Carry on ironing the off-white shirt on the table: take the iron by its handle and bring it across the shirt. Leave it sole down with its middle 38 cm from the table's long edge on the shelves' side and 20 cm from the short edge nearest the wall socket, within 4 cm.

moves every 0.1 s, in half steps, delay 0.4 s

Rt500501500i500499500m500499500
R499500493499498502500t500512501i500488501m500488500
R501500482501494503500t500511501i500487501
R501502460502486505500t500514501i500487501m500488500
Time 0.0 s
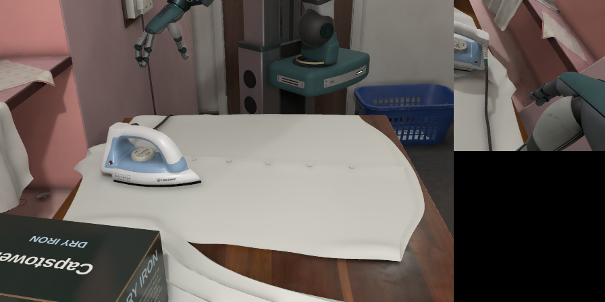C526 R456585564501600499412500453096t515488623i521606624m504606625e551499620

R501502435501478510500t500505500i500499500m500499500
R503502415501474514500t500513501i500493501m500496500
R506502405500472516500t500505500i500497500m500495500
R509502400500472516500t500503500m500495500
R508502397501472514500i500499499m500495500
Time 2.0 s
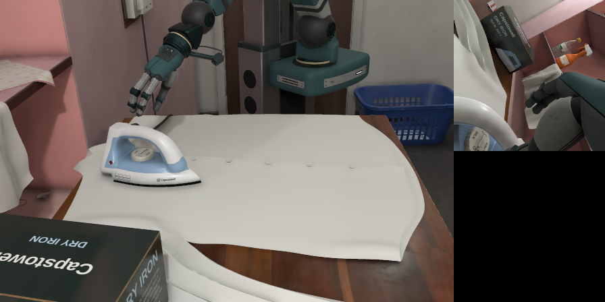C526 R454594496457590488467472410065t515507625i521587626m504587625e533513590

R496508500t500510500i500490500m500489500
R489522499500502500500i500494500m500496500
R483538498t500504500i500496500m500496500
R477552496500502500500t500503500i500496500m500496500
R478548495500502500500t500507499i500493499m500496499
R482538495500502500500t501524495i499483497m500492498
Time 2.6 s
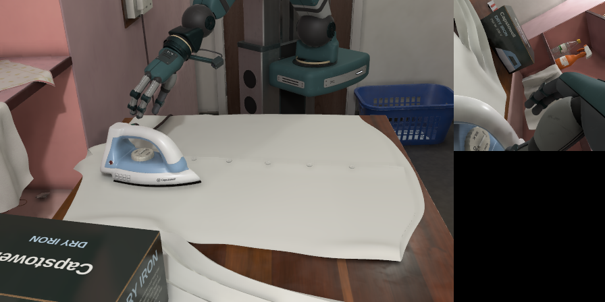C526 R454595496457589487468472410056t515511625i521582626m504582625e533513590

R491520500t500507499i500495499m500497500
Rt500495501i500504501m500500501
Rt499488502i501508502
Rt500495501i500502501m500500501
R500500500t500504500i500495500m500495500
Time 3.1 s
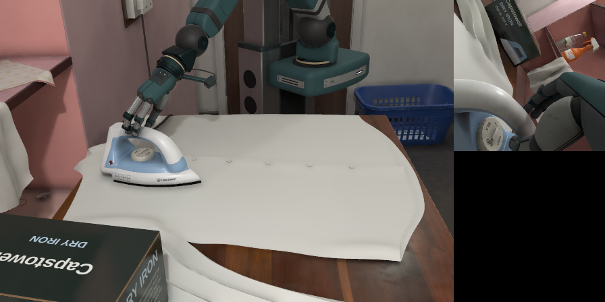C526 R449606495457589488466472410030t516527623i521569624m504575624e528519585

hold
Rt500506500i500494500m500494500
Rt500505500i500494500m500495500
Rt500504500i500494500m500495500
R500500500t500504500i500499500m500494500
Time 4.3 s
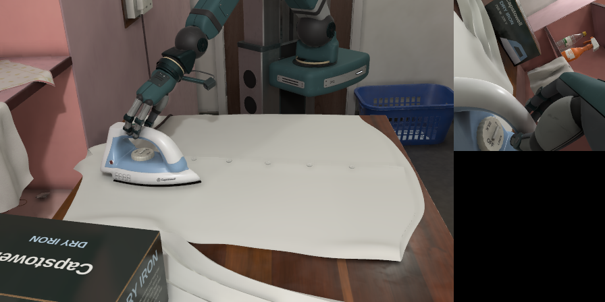C526 R448606495456589488466472410027t515526624i521567626m504568626e527519585

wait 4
R504496497
hold
hold
R503498499
R508498502t505537483i495474489m501486495
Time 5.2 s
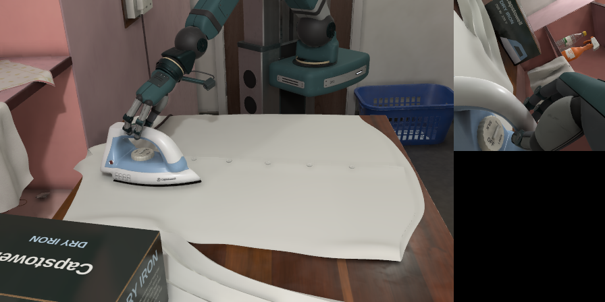C526 R448607495456589488466472410022t516529624i524566625m504567625e527519585

R518498510
R532498520498498499500
R545498529
R558500536500496500500
R565500540500496500500
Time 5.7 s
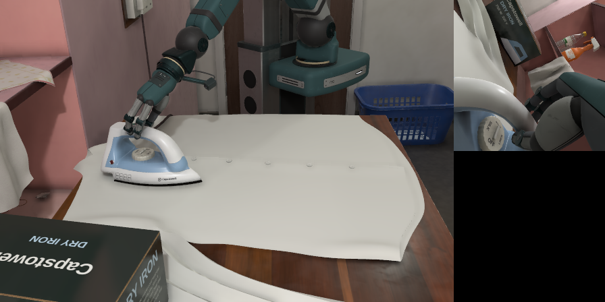C526 R449607495456589488466472410023t514529624i519566625m504567625e527519585

R567500544500496500500
R567500544500496500500
R567500544500496500500
R570500543498496499500
R569500545500496500500
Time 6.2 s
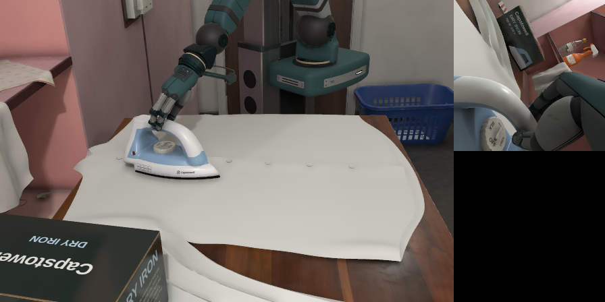C526 R462607504457589487469471409022t514529624i515566625m504566625e534512591

R567500544500494500500
R566500543500494500500
R566500543501494498500t505537483m501488495
R566500543501494498500
R565500540498494499500
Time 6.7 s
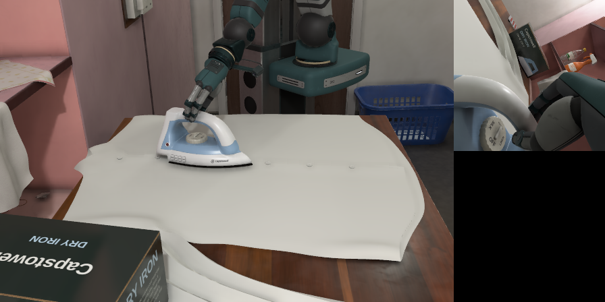C526 R480607515457589485473471408022t515529624i516566625m504566625e543505600

R556500535498494499500
R544498528
R529498518501496498500
R519498511t504536483i504472489
hold
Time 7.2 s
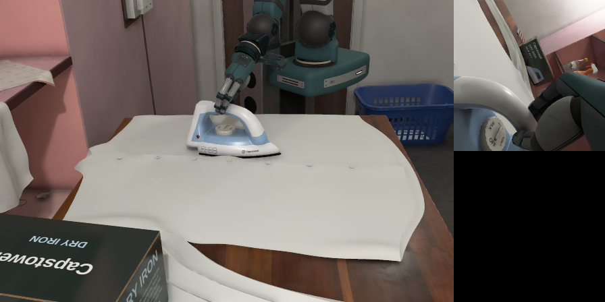C526 R497607526458589482478471407023t514529624i516566625m504566625e553500610

hold
hold
hold
hold
hold
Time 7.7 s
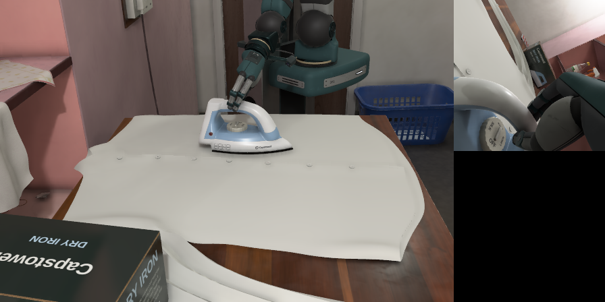C526 R502607529459589482480472406023t514529624i517566625m504566625e556499615

R499498502
hold
hold
hold
hold
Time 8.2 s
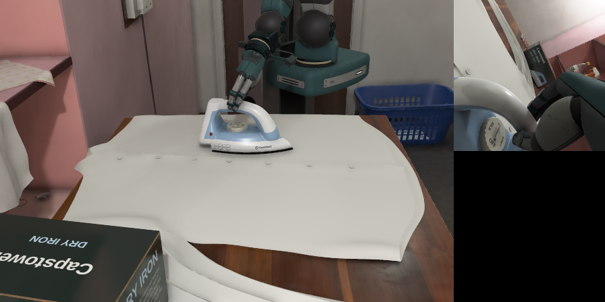C526 R502607529459589482480472406023t514528624i517566625m504566625e556499615

hold
hold
hold
hold
hold
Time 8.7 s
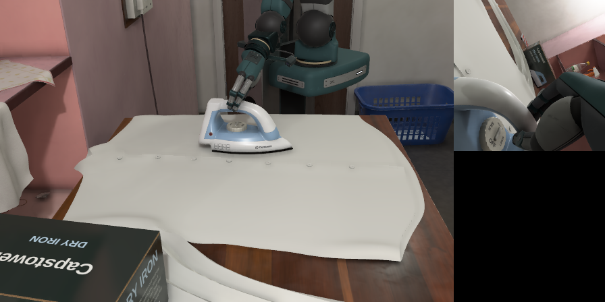C526 R502607529459589482480472406023t514528624i517566625m504566625e556499615

hold
hold
hold
hold
hold
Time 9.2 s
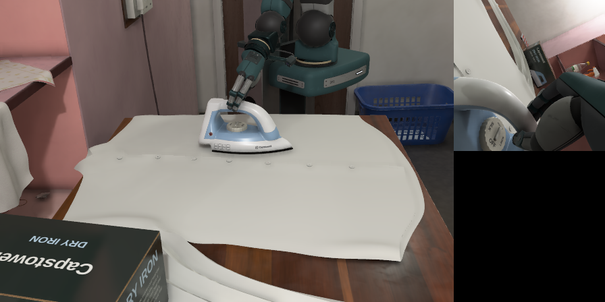C526 R502607529459589482480472406023t514528624i517566625m504566625e556499615

hold
Rt503529489i503477491m500491497
Rt501510497i501493498m500497499
Rt500499500i499501500m500501500
Rt499497500i498503500m500503500
Rt499496500i499505500m500505500
Rt500491500i501508500m500509500
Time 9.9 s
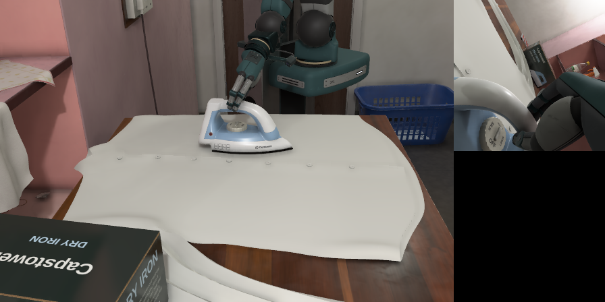C526 R502607529459589482480472406023t514528624i518566625m504566625e556499615

Rt501493500i502507500m500506500
Rt501496500i503503500m500502500
R500498500t501494500i502505500m500504500
R504492502t501483500i501516500m500516500
R505480503t501476500i501522500m500524500
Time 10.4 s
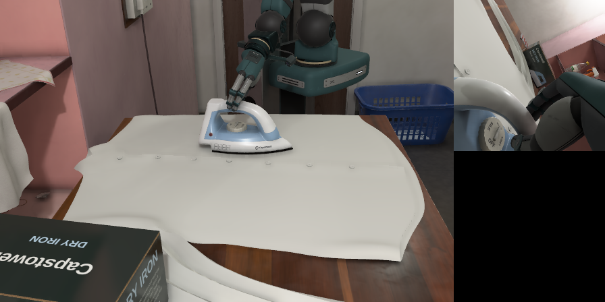C526 R502606529459589482480471406034t514523624i518572625m504572625e557499615

R511462504503498499500t500480500i501519500
R515442506t500489500
R519424508503496499500
R519416508504498497500
R517414507504498497500
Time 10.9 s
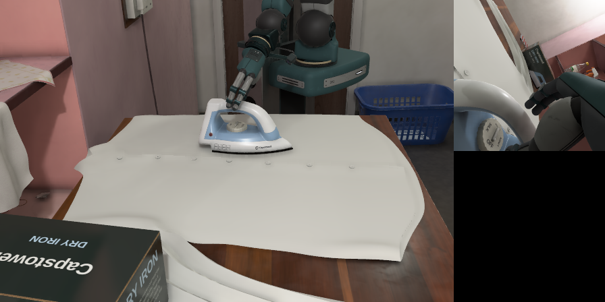C526 R503605530459589481480471406069t515505624i521589626m504589625e558499617

R513418505504498497500
R510436503
R505460503
R502482501
hold
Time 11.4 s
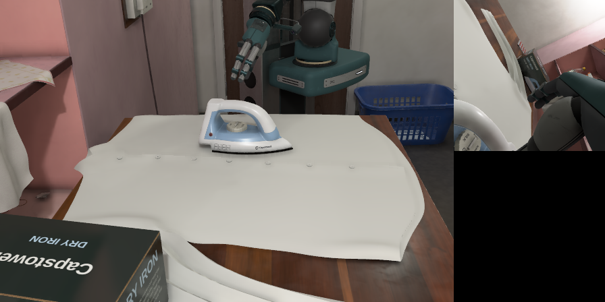C526 R507586531461590483482474405090t515494624i521599626m504599625e568498633

hold
hold
R500500500
hold
R500502500
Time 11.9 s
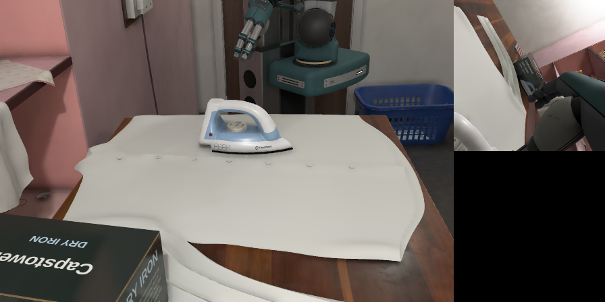C526 R508576532461591484482475405090t515494624i521599626m504599625e571499639

hold
hold
hold
hold
hold
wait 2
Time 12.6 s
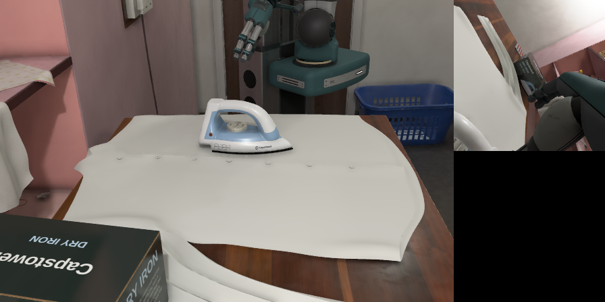C526 R508577532461591484482475405090t515494624i521599626m504599625e571499639

hold
hold
hold
hold
hold
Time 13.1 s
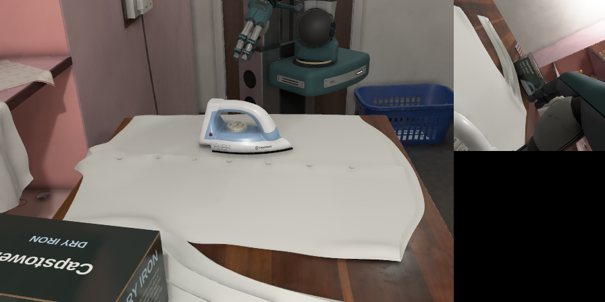C526 R508577532461591484482475405090t515494624i521599626m504599625e571499639

done
